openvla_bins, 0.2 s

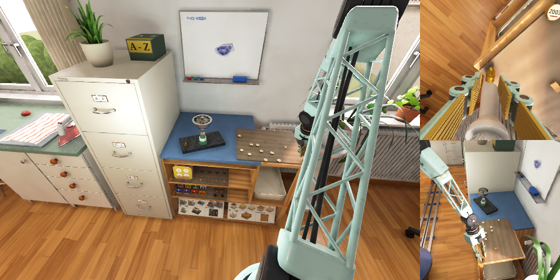R 589 95 1094, 29 63 72, -52 -52 68, 34. Base. Camera 817, 0 -79 -62

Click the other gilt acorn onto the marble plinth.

127 136 134 128 128 128 49 128 128 128
